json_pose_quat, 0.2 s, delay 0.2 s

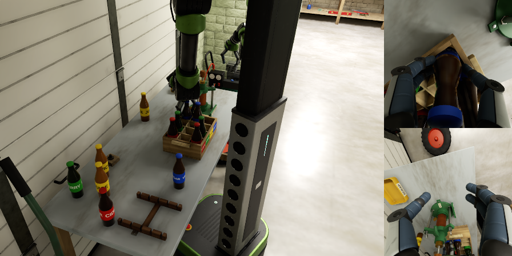R 446 -580 243, 0 0 -100, -97 -24 0, 68, tips 0 -43 145, 12 42 147, -12 42 147. L 370 -79 113, 0 2 -100, -31 -95 -2, 48, tips 0 34 145, 12 -31 147, -12 -33 147. Base. Camera -654 1040 1040, 54 -62 -56, -74 -67 2
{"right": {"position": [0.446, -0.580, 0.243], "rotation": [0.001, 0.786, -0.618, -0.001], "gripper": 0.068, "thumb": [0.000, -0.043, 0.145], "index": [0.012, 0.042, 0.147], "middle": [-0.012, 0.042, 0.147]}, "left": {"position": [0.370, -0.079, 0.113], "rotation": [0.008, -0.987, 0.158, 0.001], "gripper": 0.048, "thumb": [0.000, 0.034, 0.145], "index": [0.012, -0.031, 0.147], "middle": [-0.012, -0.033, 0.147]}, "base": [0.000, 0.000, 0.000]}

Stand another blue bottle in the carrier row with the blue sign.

{"left": {"position": [0.370, -0.079, 0.131], "rotation": [0.009, -0.987, 0.162, 0.001], "gripper": 0.052, "index": [0.012, -0.034, 0.147], "middle": [-0.012, -0.036, 0.147]}}
